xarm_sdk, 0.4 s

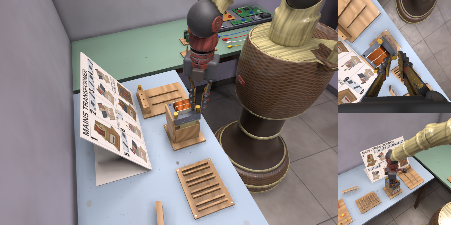R 495 240 184, 0 0 -100, -86 51 0, 21. Base. Camera 669 705 680, -11 -67 -73, -97 22 -6
arm.set_servo_cartesian([494.6, 239.8, 183.7, -179.8, 0.1, -121.0])
arm.set_gripper_position(134)
base.move(0.0, 0.0, 0.0)

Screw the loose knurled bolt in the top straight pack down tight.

arm.set_servo_cartesian([495.0, 239.9, 183.8, -180.1, -0.1, -65.4])
base.move(0.1, 0.0, 0.0)
